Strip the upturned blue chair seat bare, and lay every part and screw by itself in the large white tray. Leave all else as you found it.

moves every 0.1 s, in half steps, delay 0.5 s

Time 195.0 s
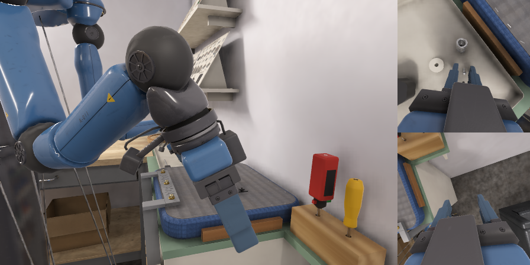C510 R513546321542591506514500401064e428527355 L486588519554579470451500413027e391537487

L480460405505480518500
L479466400504480521500
L478468401504478521500
L478474401503478519500
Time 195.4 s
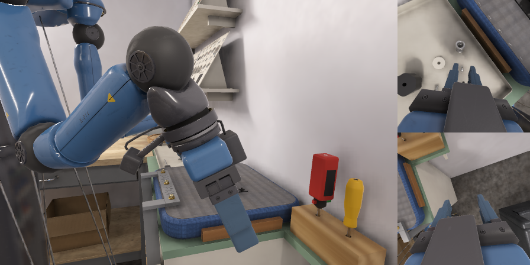C510 R513546321542591506514500401064e428527355 L483581519554579471452500412027e389537485

L476478398503480519500
L472486395502480521500
L470490396502480521500
L471494398504480521500
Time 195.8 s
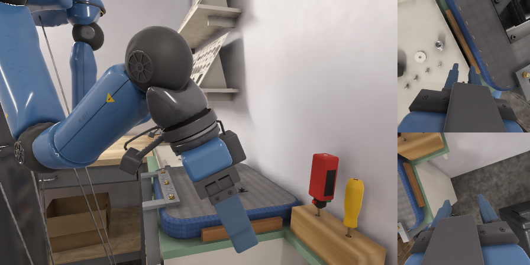C510 R513546321542591506514500401064e428527355 L478569498545588482467498406027e379536481

L473500406504480521500
L483518437502484517500
L491532471500488513500
L495524491
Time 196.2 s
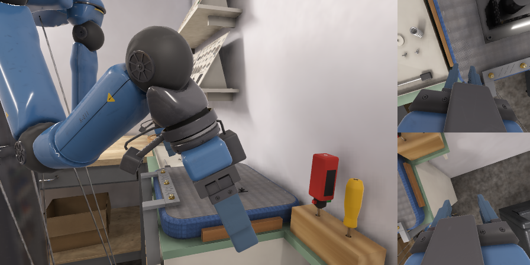C510 R513546321542591506514500401064e428527355 L472565476533594492484498401027e377536486

hold
hold
L500500500500500500500
L499502498
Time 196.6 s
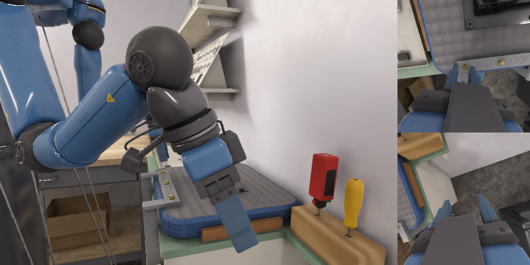C510 R513546321542591506514500401064e428527355 L466565457521598500499500400027e386537486

L501512497
L500522500
L500524500
L500522500
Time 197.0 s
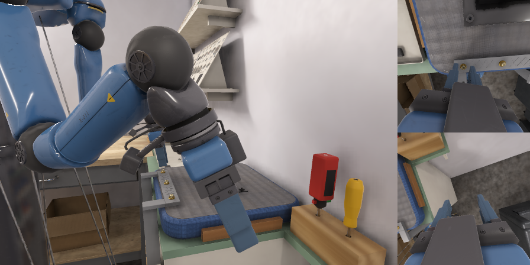C510 R513546321542591506514500401064e428527355 L466568456518598500502500400027e386537486

L500514500
hold
hold
L500500500500500500474
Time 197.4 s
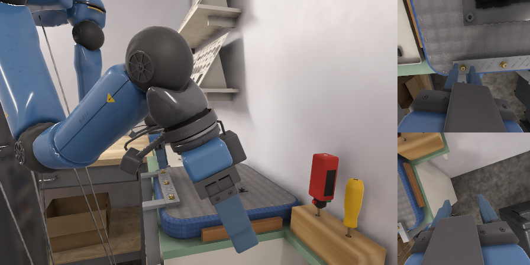C510 R513546321542591506514500401064e428527355 L466571456518598500502500400027e386537486

hold
hold
hold
hold
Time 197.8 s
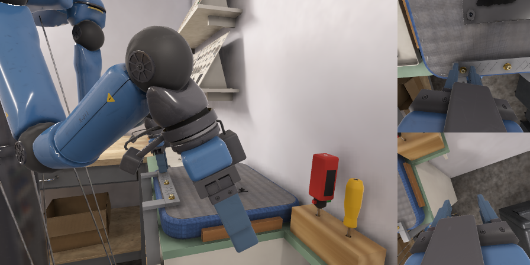C510 R513546321542591506514500401064e428527355 L466574456518598500502500400027e385537487

hold
hold
hold
L500476500
L499452503
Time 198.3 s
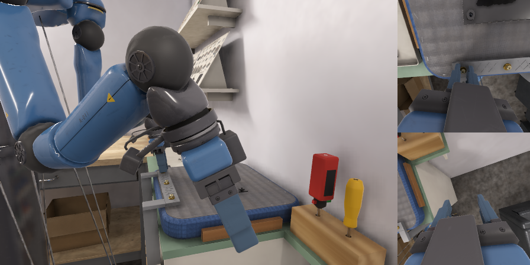C510 R513546321542591506514500401064e428527355 L466574456518598500502500400011e385537487

L504452516500504496500
L514464536498510492500
L523482565497516486500
L531500590496522479500
L534508600494526476500
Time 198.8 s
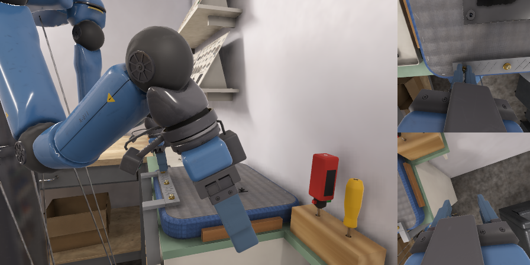C510 R513546321542591506514500401064e428527355 L466572456518598500502500400010e385537486

L537510600495526473500
L540520599495526473500
L542530593496526475500
L544538588496524475500
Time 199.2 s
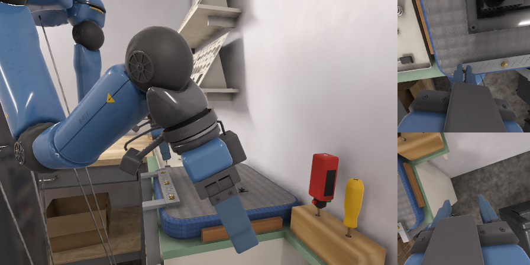C510 R513546321542591506514500401064e428527355 L469564464524597497494498400010e384537486

L543544583496524475500
L540544572495522478500
L531540556497518481500
L519536535499510489500
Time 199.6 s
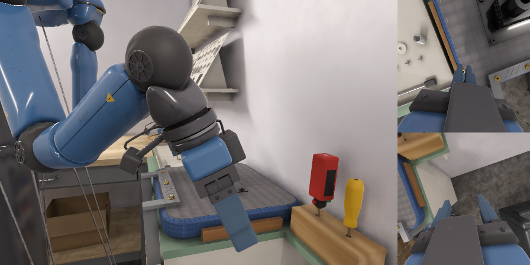C510 R513546321542590506514500401064e428527355 L477567486539591485474496404010e378536483

L508534516
L502532504
L499530498
L499520498500500500500
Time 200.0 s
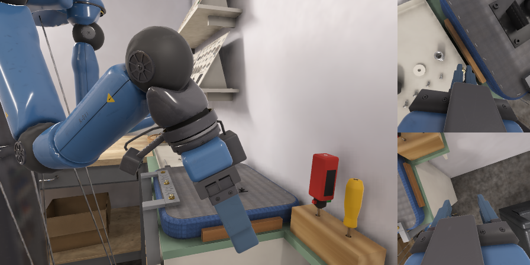C510 R513546321542591506514500401064e428527355 L487576503551582473456498410010e386537483

L500506500500502500517
hold
hold
hold
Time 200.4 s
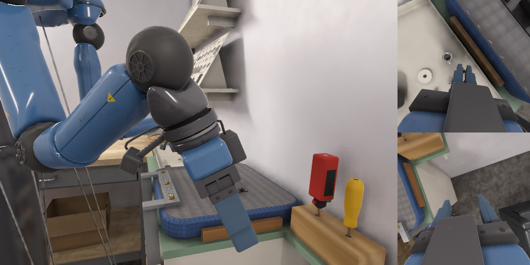C510 R513546321542591506514500401064e428527355 L489584508554579470452500412010e389537485

hold
hold
hold
hold
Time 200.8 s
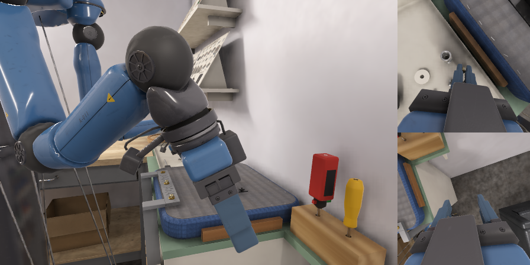C510 R513546321542591506514500401064e428527355 L489587508554579470451500413010e389537485

L493476504
L484452504
L476442488502498504500
L470440464504496507500
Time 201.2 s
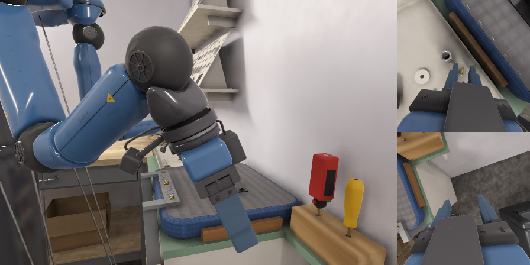C510 R513546321542591506514500401064e428527355 L489586508554579470451500413027e389537485

L466448439503494510500
L466458421505492513500
L469466410506492515500
L472470408506492515500
